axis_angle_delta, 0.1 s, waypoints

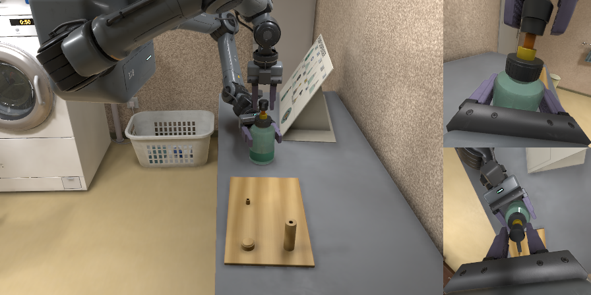R 415 77 985, -1 -1 -100, 100 8 -1, 38. L 423 58 881, 39 -92 -7, -92 -39 0, 79. Base. Camera 486 -965 1454, -16 85 -51, 98 17 -2

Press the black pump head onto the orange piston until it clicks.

right position: 0.0 0.1 0.4; rotation: 0.74 -0.24 -0.63 0.5; gripper: 4.1
left position: 0.0 0.0 0.0; rotation: -0.50 0.84 -0.21 0.2; gripper: 6.9
base: 0.0 0.0 0.0
